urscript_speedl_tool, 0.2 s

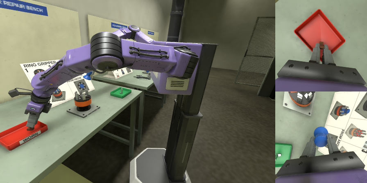R -322 224 877, -40 91 -10, -91 -41 -6, 37. L -455 374 480, -42 90 -10, -23 0 97, 13. Base. Camera 432, 2 38 93, 100 -6 0

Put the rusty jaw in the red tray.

speedl(in_tool([0.000, 0.000, 0.000, 0.00, 0.00, 0.00]), a=5) # right
rq_move(181) # right
speedl(in_tool([-0.023, 0.000, 0.049, 0.00, 0.01, 0.00]), a=5) # left
rq_move(255) # left
set_base([0.000, 0.000, 0.00])
